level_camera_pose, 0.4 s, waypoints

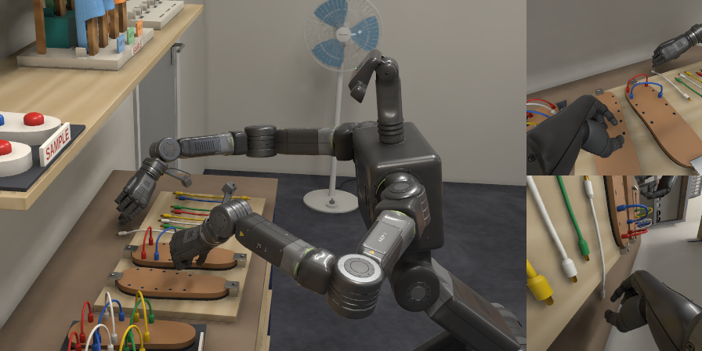R -355 870 1848, -65 76 -5, 10 1 -100, 7, tips 15 31 124, 15 63 125, 7 44 75, -9 41 66, -21 39 60. L -141 824 1538, 4 88 47, 99 0 -10, 10, tips 15 -29 124, 15 -65 125, 7 -44 74, -10 -40 66, -21 -39 59. Base. Camera 911, 1 37 93, 100 -3 0
R411718712435576495510501400007t500500500i500500500m500500500r500500500l500500500 L465706634504588547599500490010t500500500i500500500m500500500r500500500l500500500 B500500500

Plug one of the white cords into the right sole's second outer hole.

R414720707433574510485501401007m500499500 L465706634504588547599501490010t500501500
